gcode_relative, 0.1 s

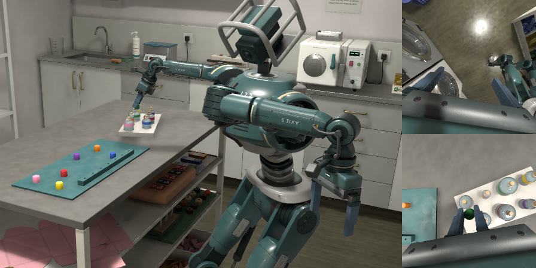R 265 -700 140, 37 -24 -90, -55 -83 -1, 23. L 164 571 203, 0 0 -100, 0 -100 0, 110. Base. Camera 817 1320 706, -38 -87 -32, -92 39 4

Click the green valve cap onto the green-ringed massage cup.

T1 G91 G1 X-6.0 Y-20.2 Z-0.9 A-0.3 B0.0 C-3.8 S0.0
